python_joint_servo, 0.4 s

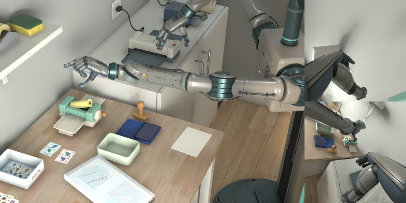R joints 155 55 54 119 80 79 -154, 480 -138 219, 0 0 -100, 98 18 0, 93, tips 15 -10 122, 21 103 119, 4 105 123, -13 105 119, -28 101 98. L joints 98 4 69 37 -7 31 -89, 878 25 202, 84 3 -54, -53 20 -82, 50, tips 15 0 122, 16 -94 121, 6 -36 87, -8 -31 79, -19 -32 71. Torso joints 600. Camera 776 1657 1233, -10 -81 -58, -99 11 2
right.servo_j([2.706, 0.956, 0.949, 2.085, 1.390, 1.384, -2.682])
right.gripper.move(0.093)
right.move_thumb(0.015, -0.010, 0.122)
right.move_index(0.021, 0.103, 0.119)
right.move_middle(0.004, 0.105, 0.123)
right.move_ring(-0.013, 0.105, 0.119)
right.move_little(-0.028, 0.101, 0.098)
left.servo_j([1.710, 0.075, 1.213, 0.653, -0.119, 0.545, -1.545])
left.gripper.move(0.050)
left.move_thumb(0.015, 0.000, 0.122)
left.move_index(0.016, -0.094, 0.121)
left.move_middle(0.006, -0.036, 0.087)
left.move_ring(-0.008, -0.031, 0.079)
left.move_little(-0.019, -0.032, 0.071)
torso.move(0.600)

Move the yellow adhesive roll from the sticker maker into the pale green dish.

right.servo_j([2.706, 0.955, 0.950, 2.085, 1.390, 1.384, -2.681])
left.servo_j([1.713, 0.050, 1.282, 0.615, 0.235, 0.754, -1.643])
left.gripper.move(0.032)
left.move_thumb(0.015, -0.011, 0.123)
left.move_index(0.015, -0.081, 0.123)
left.move_middle(0.007, -0.036, 0.086)
left.move_ring(-0.009, -0.031, 0.078)
left.move_little(-0.018, -0.032, 0.071)
